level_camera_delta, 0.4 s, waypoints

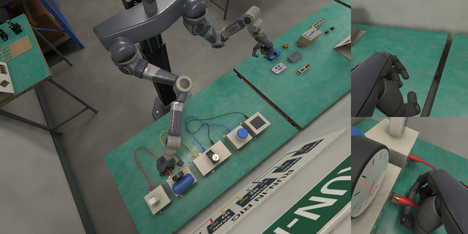R -149 969 51, 18 94 -28, -83 0 -55, 2, tips 19 34 106, 20 57 108, 7 45 63, -10 43 56, -22 42 51. L 414 775 667, -8 93 -36, -98 0 20, 14, tips 17 -26 107, 17 -67 108, 6 -43 74, -10 -40 66, -22 -39 60. Base. Camera 1004, -10 92 38, 99 11 0

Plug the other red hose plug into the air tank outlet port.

R505500494500500500498t501507497i501491494m500500500r500500500l500500500 L500500500500500500499t500500500i499500501m500500500r500500500l500500500 B500500500
